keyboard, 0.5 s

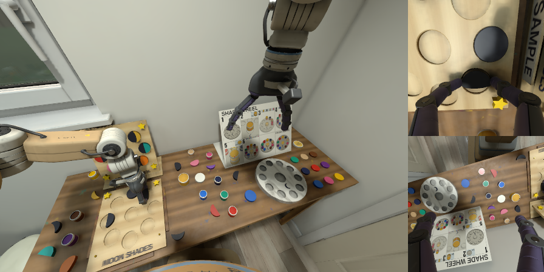R 144 232 283, 0 100 0, -100 0 1, 126, tips 0 -74 146, 0 74 147. L -256 591 259, 0 100 0, -28 0 96, 45, tips 0 31 146, 0 -30 146. Base. Camera 622, 0 69 72, 100 0 0

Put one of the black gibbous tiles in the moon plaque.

L> z8 thumb 0 5 0 index 0 -8 0
